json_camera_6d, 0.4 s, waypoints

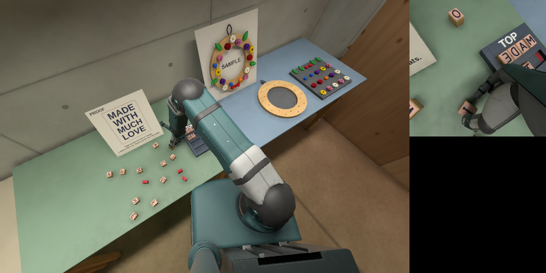R -187 48 1021, -50 68 54, 49 -30 82, 21, tips 15 21 124, 15 72 125, 7 43 67. Base. Camera 945, 0 -49 -87
{"arm": {"position": [-0.187, 0.048, 1.021], "rotation": [-0.717, -0.673, 0.181, 0.487, -0.298, 0.821], "gripper": 0.021, "thumb": [0.015, 0.021, 0.124], "index": [0.015, 0.072, 0.125], "middle": [0.007, 0.043, 0.067]}, "base": [0.000, 0.000, 0.000]}

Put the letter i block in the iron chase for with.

{"arm": {"position": [-0.187, 0.046, 1.016], "rotation": [-0.723, -0.668, 0.178, 0.481, -0.302, 0.823], "gripper": 0.025, "thumb": [0.015, 0.019, 0.125], "index": [0.015, 0.075, 0.125], "middle": [0.007, 0.044, 0.073]}, "base": [0.000, 0.000, 0.000]}
